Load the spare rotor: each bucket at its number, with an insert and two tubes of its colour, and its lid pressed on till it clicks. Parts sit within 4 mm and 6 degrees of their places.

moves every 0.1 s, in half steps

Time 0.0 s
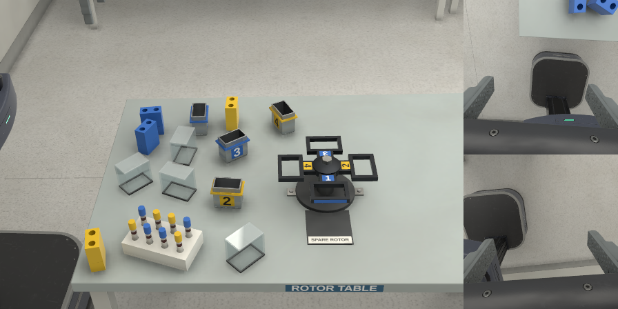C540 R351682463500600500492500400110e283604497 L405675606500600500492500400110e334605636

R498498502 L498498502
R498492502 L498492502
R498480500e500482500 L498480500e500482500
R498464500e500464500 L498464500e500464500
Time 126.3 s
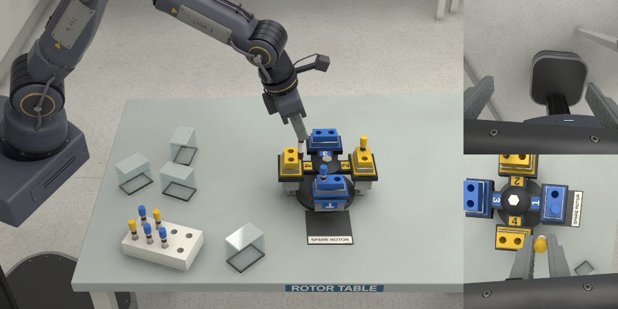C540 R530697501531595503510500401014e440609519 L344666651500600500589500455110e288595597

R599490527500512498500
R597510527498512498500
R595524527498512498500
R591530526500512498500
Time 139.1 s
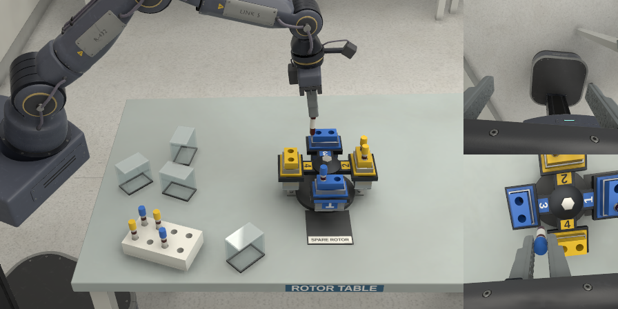C540 R538704530511599498493499400014e456625529 L344666651500600500589500455110e288595597

R559504535500494498500
R539506524500496498500
R519502511
hold
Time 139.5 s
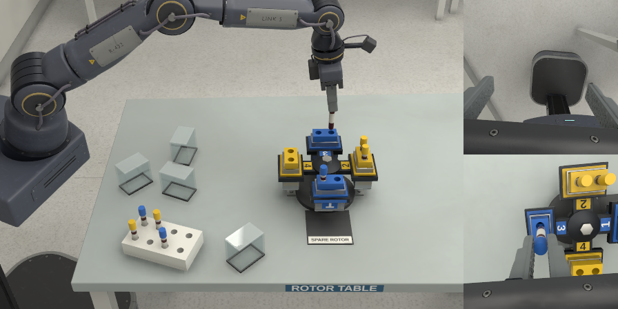C540 R548706536512599499496499400014e463637531 L344666651500600500589500455110e288595597

hold
hold
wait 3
R496496499
hold
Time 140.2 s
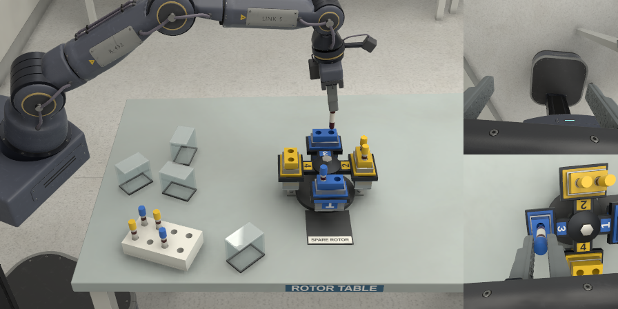C540 R548706536512599499496499400014e463637531 L344666651500600500589500455110e288595597

hold
hold
R498506500
R498516500
R498526500
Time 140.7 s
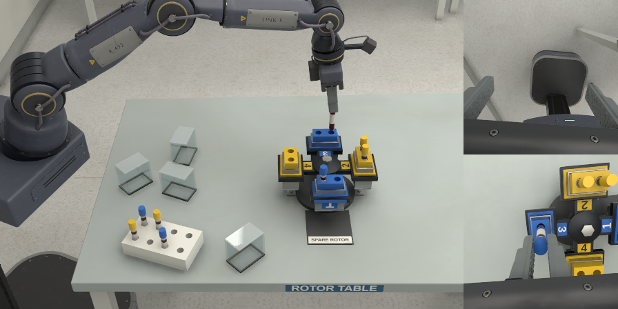C540 R548707536512599499496499400014e463638531 L344666651500600500589500455110e288595597

R498532500
R496540499
R496546499
R496538499
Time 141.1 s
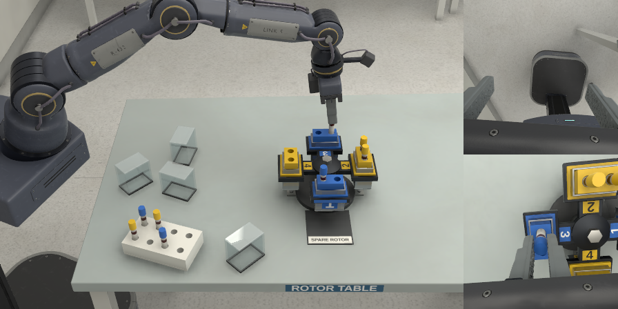C540 R548716536512599499496499400014e464640532 L344666651500600500589500455110e288595597

R498526500
R498510498
hold
hold
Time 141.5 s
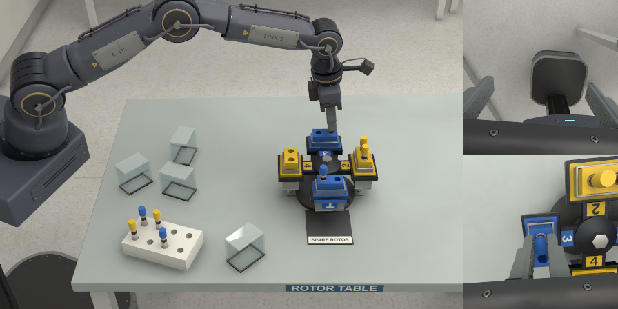C540 R548720536512599499496499400014e465641532 L344666651500600500589500455110e288595597

hold
R496498499500500500510
R496498499500500500507
hold
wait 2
